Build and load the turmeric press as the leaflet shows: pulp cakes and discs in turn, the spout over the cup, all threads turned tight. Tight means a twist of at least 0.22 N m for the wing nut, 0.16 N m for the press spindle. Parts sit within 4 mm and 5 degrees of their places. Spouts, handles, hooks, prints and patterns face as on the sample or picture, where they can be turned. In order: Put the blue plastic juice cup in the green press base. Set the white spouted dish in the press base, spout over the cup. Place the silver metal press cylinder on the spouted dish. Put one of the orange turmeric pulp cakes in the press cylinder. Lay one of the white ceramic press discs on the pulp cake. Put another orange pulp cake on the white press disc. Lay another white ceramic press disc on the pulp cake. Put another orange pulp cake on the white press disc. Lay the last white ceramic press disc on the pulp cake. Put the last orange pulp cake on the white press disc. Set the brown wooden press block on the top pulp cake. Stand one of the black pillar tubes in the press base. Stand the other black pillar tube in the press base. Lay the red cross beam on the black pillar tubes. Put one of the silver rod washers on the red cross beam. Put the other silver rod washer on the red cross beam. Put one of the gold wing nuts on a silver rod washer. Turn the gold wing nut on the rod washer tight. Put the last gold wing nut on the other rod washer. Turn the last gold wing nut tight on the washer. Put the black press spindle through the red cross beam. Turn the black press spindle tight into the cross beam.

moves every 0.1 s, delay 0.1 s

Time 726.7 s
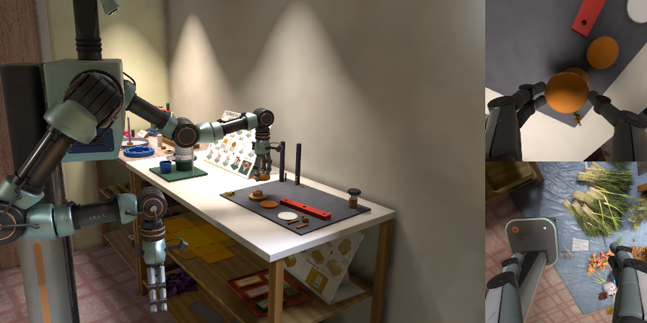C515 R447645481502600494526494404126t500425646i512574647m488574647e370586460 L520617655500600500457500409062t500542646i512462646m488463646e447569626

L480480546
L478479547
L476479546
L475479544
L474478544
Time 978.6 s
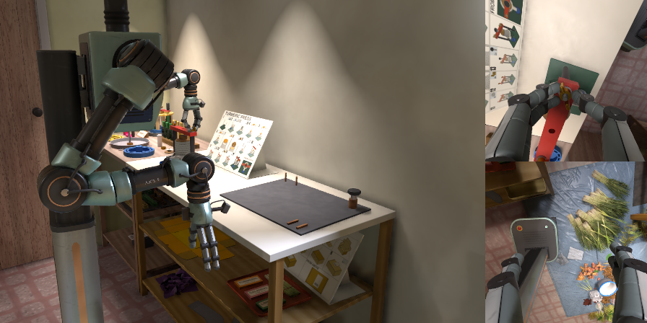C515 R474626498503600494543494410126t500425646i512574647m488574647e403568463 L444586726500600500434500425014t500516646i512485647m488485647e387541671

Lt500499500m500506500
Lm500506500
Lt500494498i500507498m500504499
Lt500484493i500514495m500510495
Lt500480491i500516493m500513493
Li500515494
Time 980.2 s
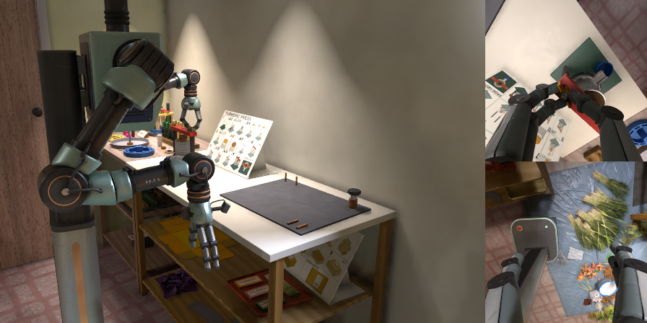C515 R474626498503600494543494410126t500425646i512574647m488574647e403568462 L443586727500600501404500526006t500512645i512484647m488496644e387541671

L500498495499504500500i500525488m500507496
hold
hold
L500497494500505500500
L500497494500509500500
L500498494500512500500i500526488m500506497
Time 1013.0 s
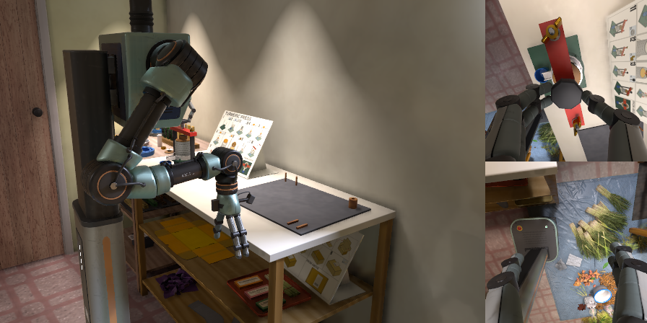C515 R492627514503600495550494414126t500425646i512574647m488574647e424568473 L431580745499600500596501529042t500531645i512472647m488473647e385533681

L499499498500541500500t500481494i500515496m500515496
L499499498500551499500
L500499499500552500500
L500499499500552500500
L500499498500552500500
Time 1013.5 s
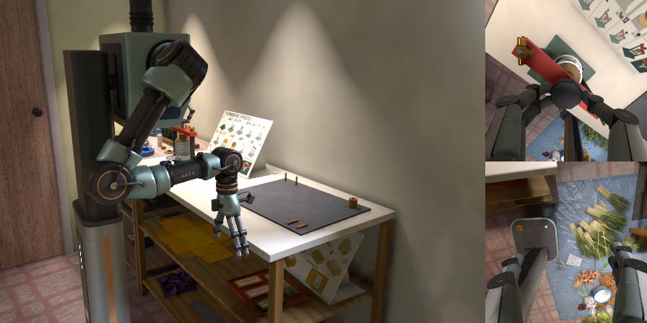C515 R492626514503600495550494414126t500425646i512574647m488574647e424568473 L430580745499600500588501452041t500530645i512472646m488473647e385533681

L500499498500553500500
L500499499500553500500
L500499498499553500500
L501499498499552500500
L501499498500552500500
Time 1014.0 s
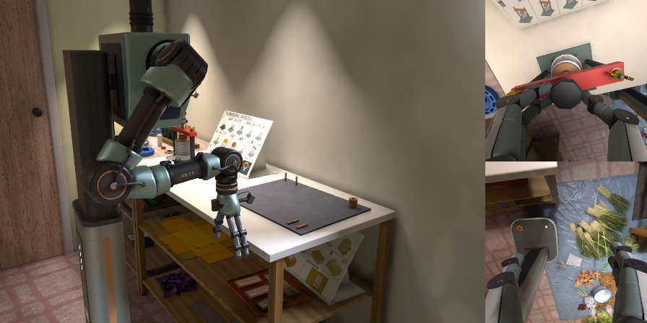C515 R492626514503600495550494414126t500425646i512574647m488574647e424568473 L430580745500600500510500400041t500530645i512472646m488473647e385533681

L501499498500552500500
L501499497500554500500
L501499497499553500500
L501499497499553500500
L501499497499553500500
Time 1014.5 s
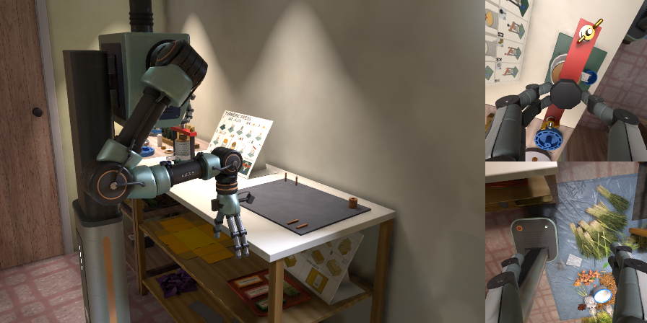C515 R492626514503600495550494414126t500425646i512574647m488574647e424568472 L430580746500600500424500435041t500530645i512472646m488473647e385532681

L501499497500554500500
L501499496500553500500
L500499496500553500500
L500499496499554501500
L500499496500552501500
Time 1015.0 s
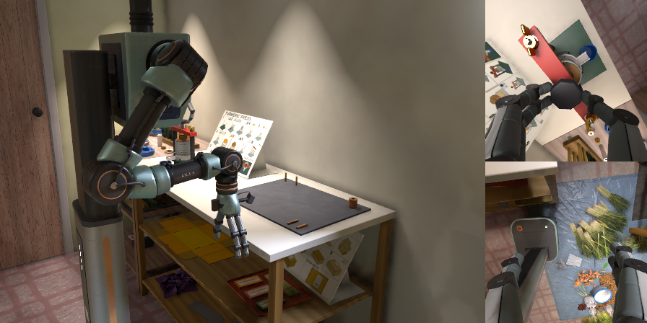C515 R492626514503600495550494414126t500425646i512574647m488574647e424568472 L430580746500600501404500526041t500530645i512472646m488473647e385532681

L500499496500553500500
L499499496500553500500
L499499497500553501500
L499499497500553501500
L499499497500552501500
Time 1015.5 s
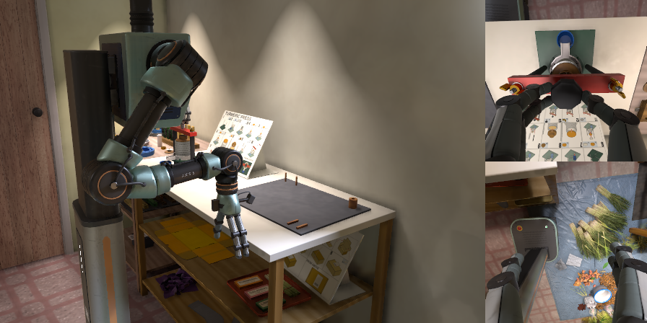C515 R492626514503600495550494414126t500425646i512574647m488574647e424568472 L431580745500600500459500591041t500530645i512472646m488473646e384532681

L499499497500553500500
L499499498500550500500
L499499498500536500500
L499499498500520501500
L499499498500509501500
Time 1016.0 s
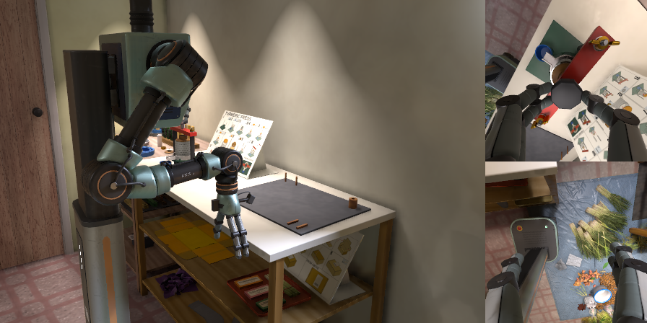C515 R492627514503600495550494414126t500425646i512574647m488574647e424568473 L431580745500600500546500589041t500530645i512472646m488474646e385533681

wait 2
Lt500485496i500511497m500510497
Lt500495499i500504499m500504499
Lt500501500i500499500m500499500
Lt500502500i500498500m500498500
Lt500503500i500496500m500496500
Lt500503500i500495500m500495500
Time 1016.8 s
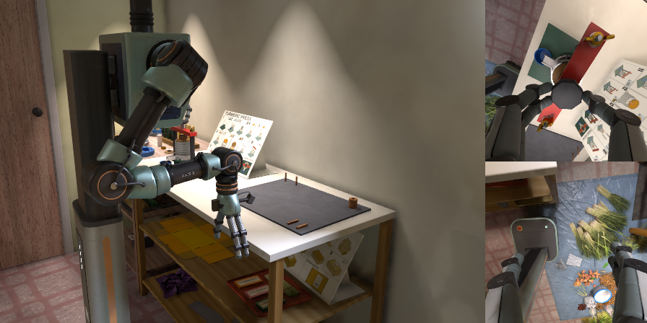C515 R492627514503600495550494414126t500425646i512574647m488574647e424568473 L431580745499600500550500586045t500533645i512471646m488472647e385533681

Lt500506500i500494500m500492500
Lt500504500i500495500
Lt500502500
hold
L500498499500496499500
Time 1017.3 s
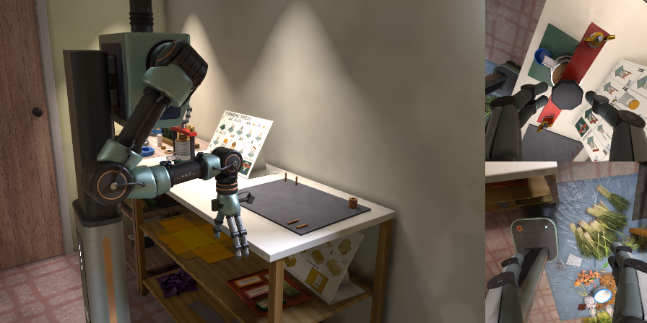C515 R492626514503600495550494414126t500425646i512574647m488574647e424568473 L430581745499600500550500587057t500538645i512464646m488464646e385533681

L500498499500477499500
L499498499501456500500
L499499498501446501500
L500499498500444500500
L500498498500444499500
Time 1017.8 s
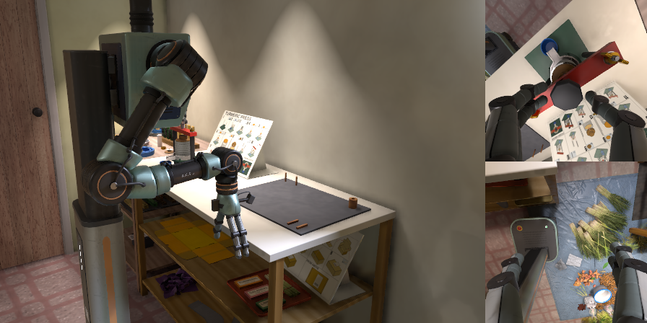C515 R492626514503600495550494414126t500425646i512574647m488574647e424568473 L430581745499600500489500599057t500538645i512464646m488464646e385533681

L500498499500444500500
L499498499500444500500
L500499499501444500500
L500499498501444500500
L500498498500444500500
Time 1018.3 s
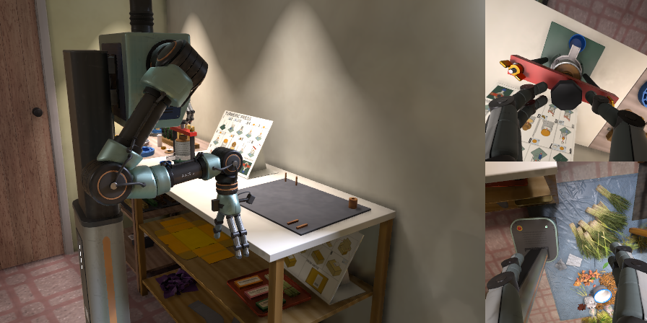C515 R492626514503600495550494414126t500425646i512574647m488574647e424568473 L430581745500600501409499542057t500538645i512464646m488464646e384533681

L499498499500443500500
L500499499500444500500
L500499498500445500500
L500499498500444500500
L500498499501444500500
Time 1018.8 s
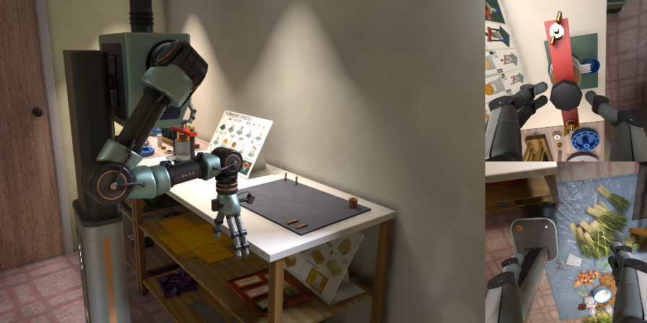C515 R492626514503600495550494414126t500425646i512574647m488574647e424568473 L430580745499600500418499443057t500538645i512464646m488464646e385533681

L500498499501444500500
L499499498501445500500
L499499498500444499500
L500498499500445499500
L500498499500443500500
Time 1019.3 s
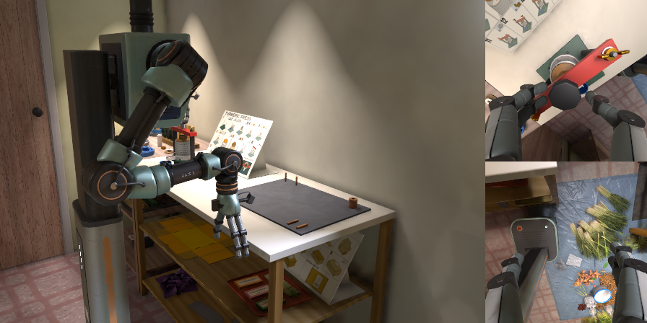C515 R492626514503600495550494414126t500425646i512574647m488574647e424568473 L430580745500600500506500400057t500538645i512464646m488464646e385533681

L500499498500443500500
L500499498501443500500
L499498499501444500500
L499498499500444500500
L499499499500443500500
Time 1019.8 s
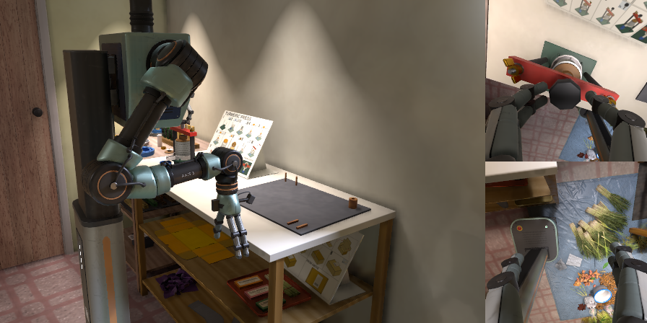C515 R492626514503600495550494414126t500425646i512574647m488574647e424568473 L430580745500600500589500455057t500538645i512464646m488464646e384533681

L500499498500446500500
L500499498500461500500
L500498499500476500500
L500498499500489500500
hold
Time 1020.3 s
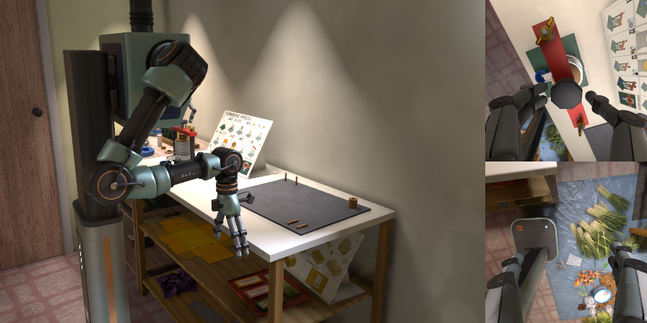C515 R492626514503600495550494414126t500425646i512574647m488574647e424568473 L430580745500600500597500523057t500538645i512464646m488464646e385533681

hold
L500499498501500500500t500496500i500504500m500504500
Lt500495500i500505500m500505500
Lt500495500m500505500
Lt500495500i500505500m500505500
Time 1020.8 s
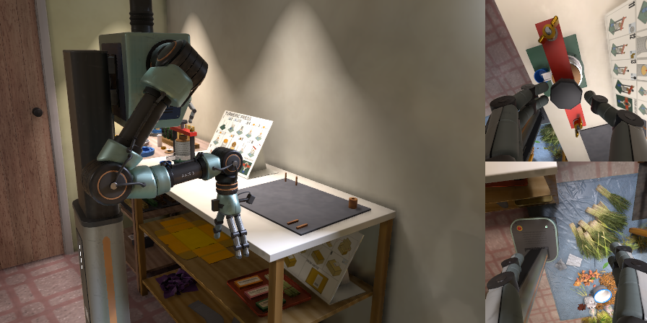C515 R492626514503600495550494414126t500425646i512574647m488574647e424568473 L431581745500600500597500526051t500535645i512467646m488467647e384533681

Lt500495500i500505500m500505500
Lt500495500m500505500
Lt500501500i500499500m500505500
Lt500497500i500502500m500502500
Lt500490497i500508498m500507498
Lt500482495i500513497m500512497
L499499499500504500500t500480494i500514496m500514496
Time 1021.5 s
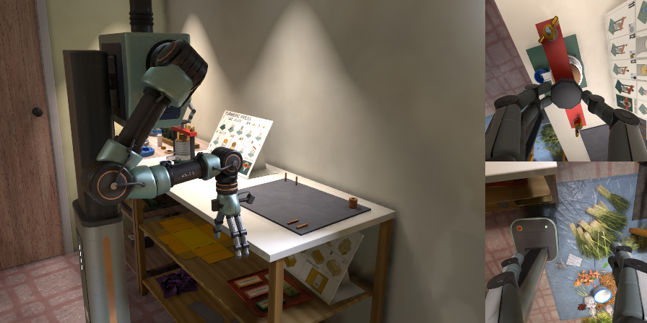C515 R492626514503600495550494414126t500425646i512574647m488574647e424568473 L431580745500600500597500526043t500531646i512471646m488472647e384533681

L499498499500523500500
L499498499500544500500i500514497
L499498499500554500500
L500498499500557500500
L500499499500557500500
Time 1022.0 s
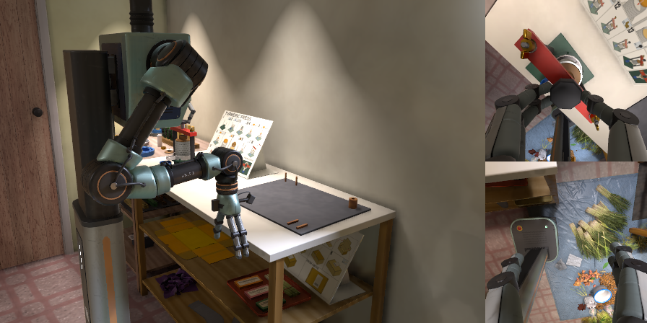C515 R492626514503600495550494414126t500425646i512574647m488574647e424568473 L430581745500600500593500464041t500530645i512471646m488473646e385533681

L500499499500557500500
L500498499500557500500
L501498499500556500500
L501499498500556500500
L501499498500556500500
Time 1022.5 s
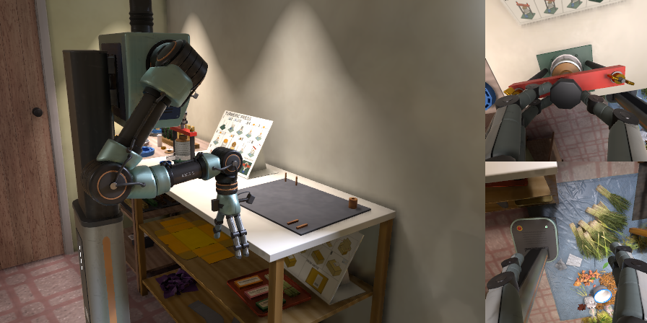C515 R492626514503600495550494414126t500425646i512574647m488574647e424568473 L430581745500600500516500401041t500530645i512471646m488473646e384533681

L501498498500557500500
L501498498500557500500
L501499497499557500500
L501498497499557500500
L501498497500556500500
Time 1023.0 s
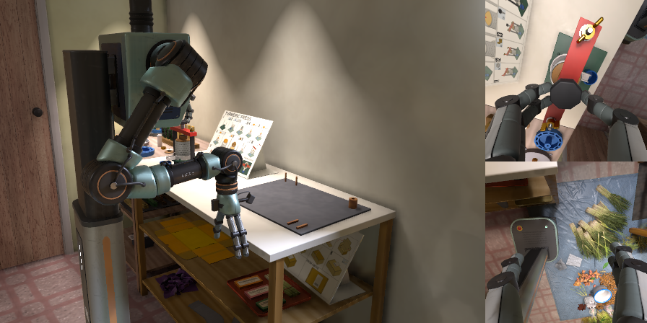C515 R492626514503600495550494414126t500425646i512574647m488574647e424568472 L430581746500600500430500429041t500529645i512471646m488473646e384533681

L501499496500557500500
L501498496500557500500
L501498496499557500500
L500499496499557501500
L500499496500556501500
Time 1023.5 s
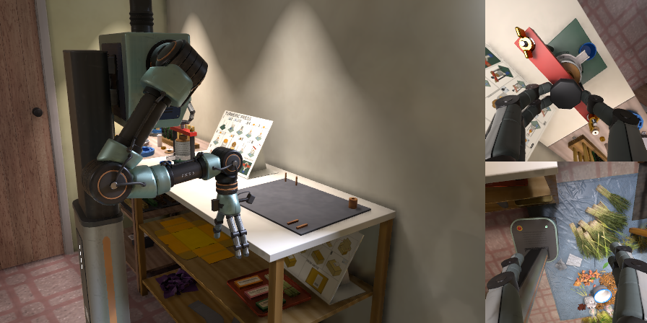C515 R492626514503600495550494414126t500425646i512574647m488574647e424568472 L430581746500600500406500534041t500530645i512471646m488473646e385533681

L500498496500556500500
L499498496500556500500
L499499496500557500500
L499499496500557501500
L499498497500556501500
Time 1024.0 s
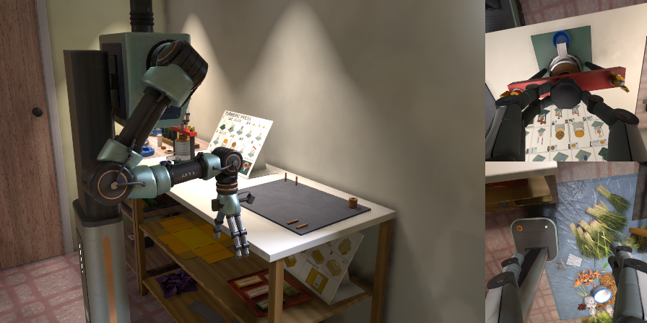C515 R492626514503600495550494414126t500425646i512574647m488574647e424568472 L431581746500600501481499598041t500530645i512472646m488473646e384533681

L499498497499554500500
L498499497499537500500
L498498497500521500500
L499498498501509500500
hold
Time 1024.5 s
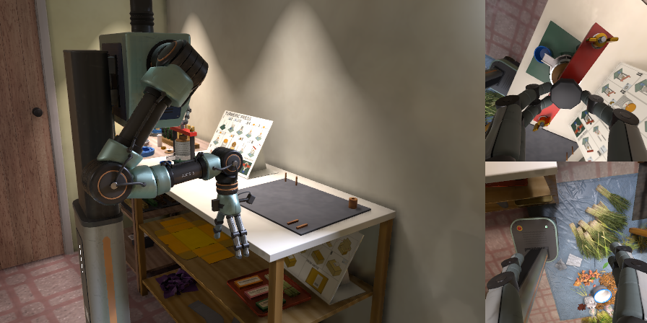C515 R492627514503600495550494414126t500425646i512574647m488574647e424568472 L431581745500600500547500588041t500530645i512472646m488473646e385533681

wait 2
Lt500486496i500511497m500510497
Lt500495499i500504499m500504499
L498498498t500501500i500499500m500499500
Lt500502500i500498500m500498500
Lt500503500i500496500m500496500
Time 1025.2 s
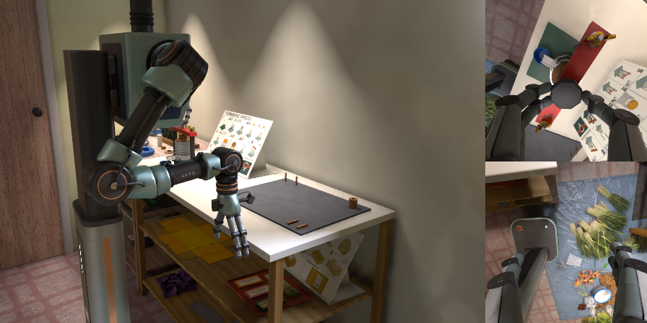C515 R492627514503600495550494414126t500425646i512574647m488574647e424568473 L431581745500600500549500587044t500532645i512471646m488472646e384533681

Lt500503500i500495500m500495500
Lt500505500i500494500m500493500
hold
Lt500502500
hold
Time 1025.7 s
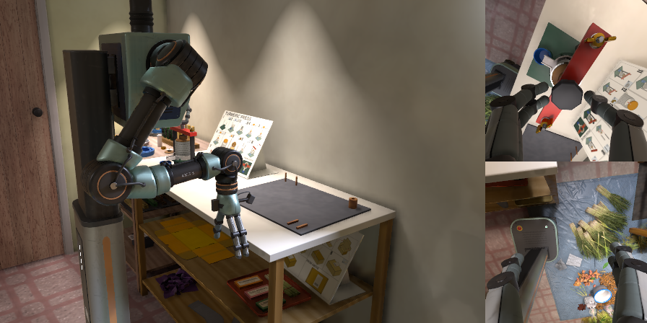C515 R492626514503600495550494414126t500425646i512574647m488574647e424568473 L430581745500600500549500587055t500537645i512465646m488466646e384533681

L500499498500496500500
L500499498500477500500
L500499498500457500500
L500498499500446500500
L500498499500445500500
